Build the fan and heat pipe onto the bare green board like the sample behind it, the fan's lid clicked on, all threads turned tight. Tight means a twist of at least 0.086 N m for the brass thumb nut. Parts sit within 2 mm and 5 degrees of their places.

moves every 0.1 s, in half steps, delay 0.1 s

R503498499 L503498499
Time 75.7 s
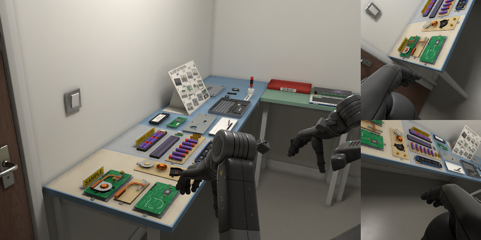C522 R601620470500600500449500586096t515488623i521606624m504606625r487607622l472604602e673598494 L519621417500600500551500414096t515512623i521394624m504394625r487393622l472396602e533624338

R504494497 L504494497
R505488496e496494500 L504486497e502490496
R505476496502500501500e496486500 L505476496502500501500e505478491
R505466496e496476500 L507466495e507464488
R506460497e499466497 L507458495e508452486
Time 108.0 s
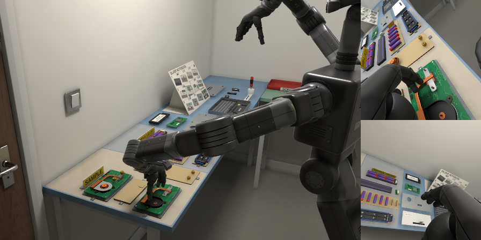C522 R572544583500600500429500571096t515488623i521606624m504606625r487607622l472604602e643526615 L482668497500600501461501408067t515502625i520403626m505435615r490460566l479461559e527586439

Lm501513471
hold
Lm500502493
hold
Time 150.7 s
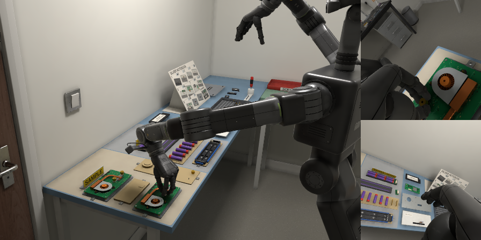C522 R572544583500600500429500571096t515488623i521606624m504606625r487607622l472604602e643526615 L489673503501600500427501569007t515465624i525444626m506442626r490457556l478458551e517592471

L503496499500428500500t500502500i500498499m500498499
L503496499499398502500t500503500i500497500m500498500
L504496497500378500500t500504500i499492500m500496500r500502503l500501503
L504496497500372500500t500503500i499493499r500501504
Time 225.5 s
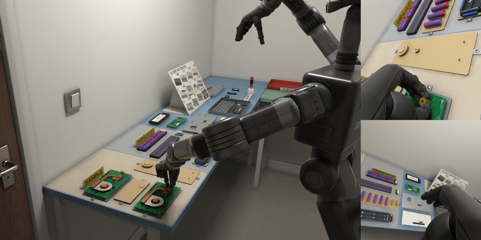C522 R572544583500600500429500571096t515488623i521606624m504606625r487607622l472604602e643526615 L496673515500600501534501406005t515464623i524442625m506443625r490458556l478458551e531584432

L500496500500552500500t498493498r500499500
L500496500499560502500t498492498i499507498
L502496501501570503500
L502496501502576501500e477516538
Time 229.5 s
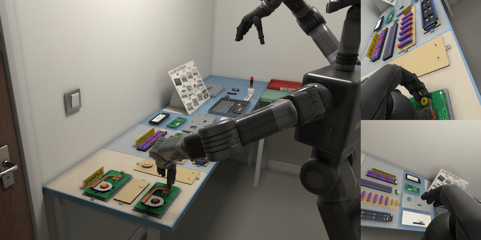C522 R572544583500600500429500571096t515488623i521606624m504606625r487607622l472604602e643527615 L495673515500600500503500400017t515469624i523437626m506437625r490460565l479461559e530586435

L504496502503444499500
L504498502503450499500r500500501
L505498503500450500500
L504496502500450500500
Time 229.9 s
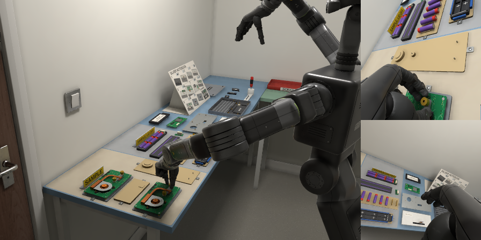C522 R572544583500600500429500571096t515488623i521606624m504606625r487607622l472604602e643527615 L495672515500600501537501407017t515469624i523437626m506437625r490460566l479461559e532584432

L504498502500448500500
L502498501500444500500
L502498501500440500500
L501496503500440500500
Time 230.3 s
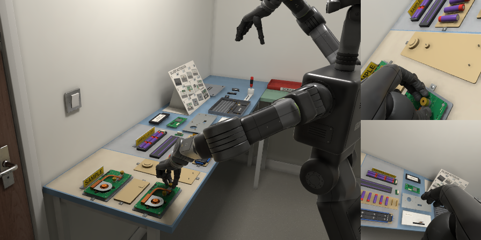C522 R572544583500600500429500571096t515488623i521606624m504606625r487607622l472604602e643527615 L496672515500600501567500425017t515469624i523437626m506437625r490460566l479461559e532585432

L501496503500426500500e486512522
L501498503500402500500
L501496503500382500500
L503498504500372500500
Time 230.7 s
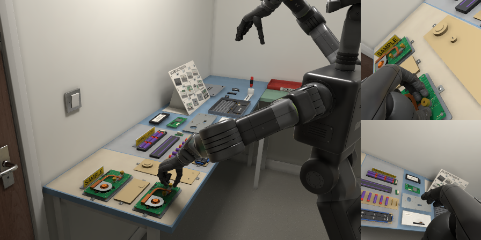C522 R572544583500600500429500571096t515488623i521606624m504606625r487607622l472604602e643526615 L496672515500600501597500474017t515469624i523437626m506437625r490460566l479461559e528589438

L504498502501372498500
L504500502499370497500e468550596
L502500501499370497500
L503498504496370498500
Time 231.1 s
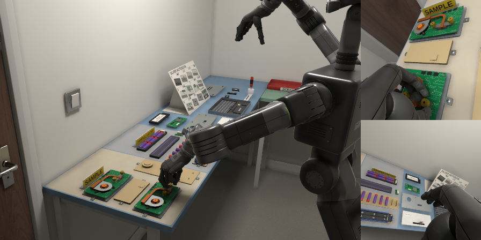C522 R572544583500600500429500571096t515488623i521606624m504606625r487607622l472604602e643526615 L495672516500600502584499554017t515469624i523437626m506437625r490460566l479461559e522599454

L504498502497372496500
L504498502499372497500e494536577
L504500500499388497500
L504502502498416499500
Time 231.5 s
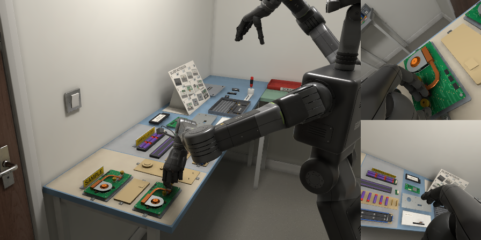C522 R571544583500600500429500571096t515488623i521606624m504606625r487607622l472604602e643526615 L495672516500600501519499598017t515469624i523437626m506437625r490460566l479461559e521606469

L504502500498450499500
L503500499500478500500
L503498499
hold
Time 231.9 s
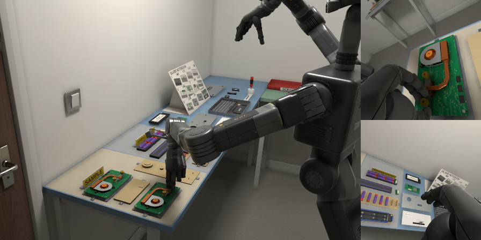C522 R572544583500600500429500571096t515488623i521606624m504606625r487607622l472604602e643526615 L496673516500600501496499600017t515469624i523437626m506437625r490460566l479461559e521608471

hold
Lt500499501i500504500m500502501
Lt500497501i500506500m500504501
Lt500496500i500506499m500505500
Lt500494500i500506500m500506500
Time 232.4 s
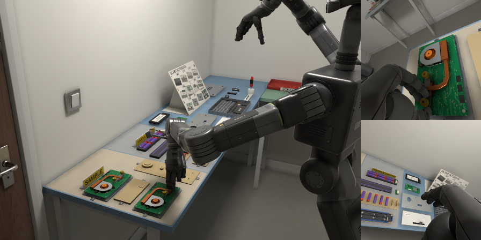C522 R572544583500600500429500571096t515488623i521606624m504606625r487607622l472604602e643526615 L496673516500600501497499600011t515467625i524441626m506440626r490460566l479461559e521608471

Lt500494500i500501500m500506500
Lt500500499m500505500
Lt500496498i499504498m500502498
Lt501491497i499507498m500503497r500500498l500500498
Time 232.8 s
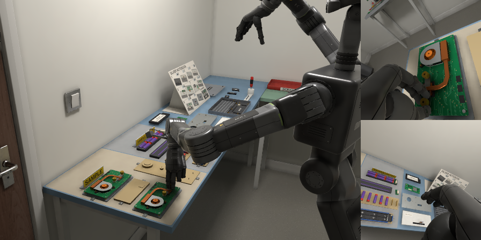C522 R572544583500600500429500571096t515488623i521606624m504606625r487607622l472604602e643526615 L496673516500600501497499600009t515466625i524441626m506443627r490460566l479461559e521608471

L502498501500502500500t501489497i499507498m500503497r500500497
L502498501500516500500t501490497l501500497
L502496501500536500500r500500497
L503496499502570501500r500500497l501500498
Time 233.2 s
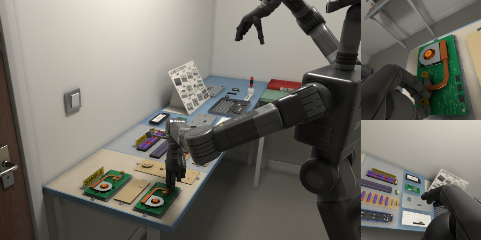C522 R572544583500600500429500571096t515488623i521606624m504606625r487607622l472604602e643526615 L496673516500600501503499600006t515464624i524442626m506443625r490460563l479461557e521607470

L503496499501602503500m500504498r500500497l500500498e498470449
L504496497501622503500
L503496499499626502500t501491497i499507497m500505498r500500497l500500498
L501498498499626502500t501489497i498507497l500499498
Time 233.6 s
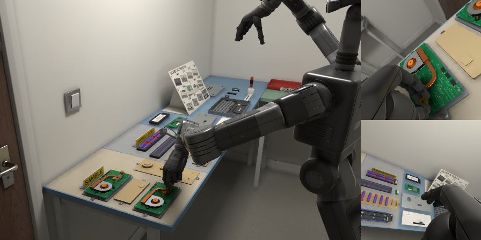C522 R572544583500600500429500571096t515488623i521606624m504606625r487607622l472604602e643526615 L496673516500600501563499578006t515464624i524443626m506443625r491460560l479461555e522602459

L501496498499626502500t501488496i498507497m500505498r500499497l500499498
L501496498502626501500l500499498
L503496499500628500500t500487496
L503496499501626503500i499507498r499499499l500499499
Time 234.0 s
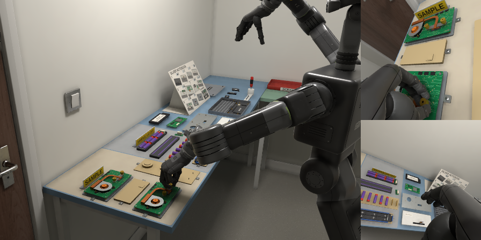C522 R572544583500600500429500571096t515488623i521606624m504606625r487607622l472604602e643526615 L496673516500600501600500507005t516464624i524443625m506444625r491460557l479459552e526593442

L501496498501624503500
L500496500502602501500
L500498500500580500500t499489496i498508497r500498499
L502498501500562500500
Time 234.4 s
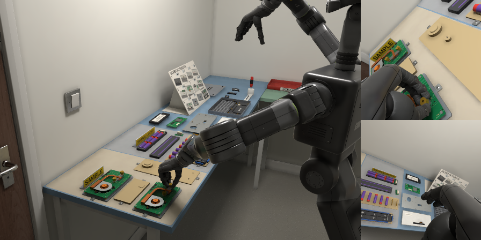C522 R572544583500600500429500571096t515488623i521606624m504606625r487607622l472604602e643526615 L496673515500600500578500438005t516463624i524443626m506444625r490459557l478459551e531586433

L502498501500560500500
L502498501500556500500
L500496500502552501500
L500496500502548501500
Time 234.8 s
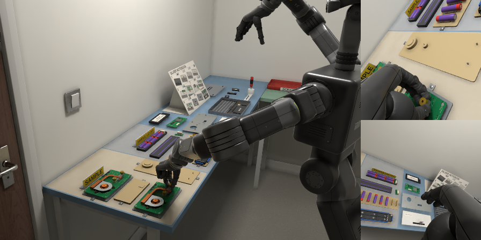C522 R572544583500600500429500571096t515488623i521606624m504606625r487607622l472604602e643526615 L496673515500600500550500413005t516464624i524443626m506444625r490457556l478459551e531584432

L500496500500548500500
L502498501500548500500
L502498501500554500500
L502498501500562500500
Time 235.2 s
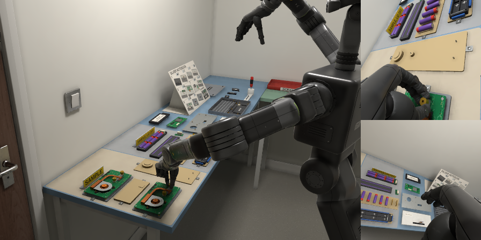C522 R572544583500600500429500571096t515488623i521606624m504606625r487607622l472604602e643526615 L495673515500600501521501402005t516463624i524443626m507444625r490457556l478459551e530585434

L502496501502572501500
L502496501502578501500e480520537
L502496501501596503500
L501496503499612502500
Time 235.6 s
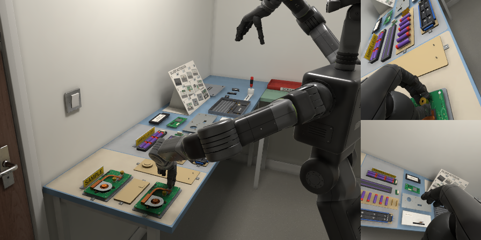C522 R572544583500600500429500571096t515488623i521606624m504606625r487607622l472604602e643526615 L495673515500600501475501403005t516463624i524443626m507444625r490457556l478459551e527589440

L503498504499624502500e460534597
L503496504499628502500
L504496502499628502500
L504496502499628502500e477516604
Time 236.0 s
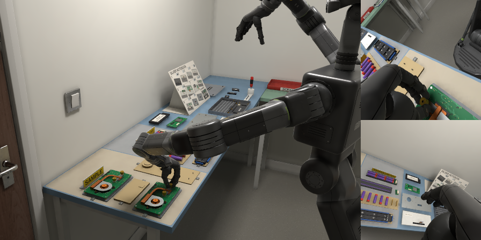C522 R571544583500600500429500571096t515488623i521606624m504606625r487607622l472604602e643526615 L495673516500600501414501449005t516464624i524443626m507444625r490457556l478459551e520595458

L504496502499630502500
L504496502499628502500
L504496502498628504500e490494568
L504496500498626504500
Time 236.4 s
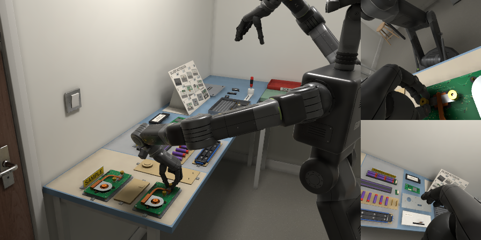C522 R571544583500600500429500571096t515488623i521606624m504606625r487607622l472604602e643526615 L495673516501600502404500529005t516464624i524443625m507444625r490457556l478459551e517596474

L504496500498612504500
L504496500499588502500
L502496501499554502500
hold
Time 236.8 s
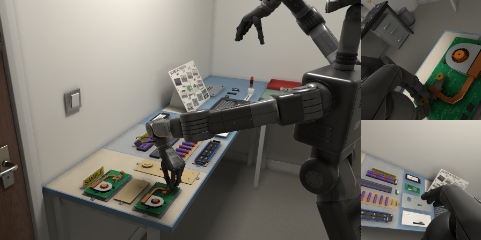C522 R572544583500600500429500571096t515488623i521606624m504606625r487607622l472604602e643526615 L495673516501600501443499582005t516464624i524443625m507444625r490457556l478459551e517595478

hold
L503496499
hold
hold
L503494499500494500500t499494498i499504499m500502499
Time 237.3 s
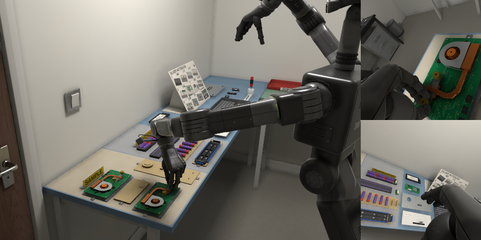C522 R572544583500600500429500571096t515488623i521606624m504606625r487607622l472604602e643526615 L495673516500600501447499585005t516464624i524443625m507444625r490457556l478459551e517595478

L503494499500486500500t500499500i500499500m500501500
L502492501500472500500t500501500m500499500e500496500
L502492501500458500500t500502500i500498500m500498500e500496500
L502492501500428500500t500502500i500498500
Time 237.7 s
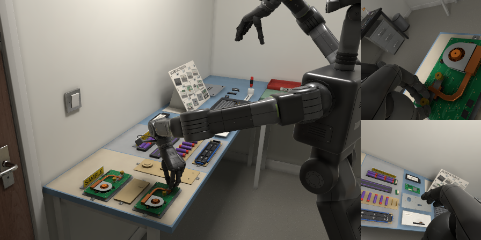C522 R572544583500600500429500571096t515488623i521606624m504606625r487607622l472604602e643526615 L495673516500600501434500575009t516466624i524441626m507442626r490457556l478459551e517594478

L501496498500398500500t500503500i500498500m500498500
L501498498500380500500i500497499m500496499
L502498496501374498500e507504438
L502498496501374498500t500501500m500497500r500502503l500501503
